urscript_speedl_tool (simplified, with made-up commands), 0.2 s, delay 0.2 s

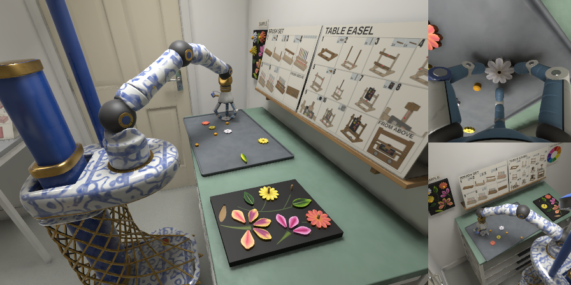R 45 445 1096, 0 100 0, 93 0 37, 56, tips 0 -36 138, 31 18 138, -31 18 138. Base. Camera 470, -3 49 87, 100 6 0

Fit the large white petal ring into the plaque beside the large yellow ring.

speedl(in_tool([-0.001, 0.000, 0.015, 0.00, 0.00, 0.00]), a=5)
rq_move(154)
set_thumb([0.000, 0.000, 0.000])
set_index([0.000, 0.000, 0.000])
set_middle([0.000, 0.000, 0.000])
set_base([0.000, 0.000, 0.00])
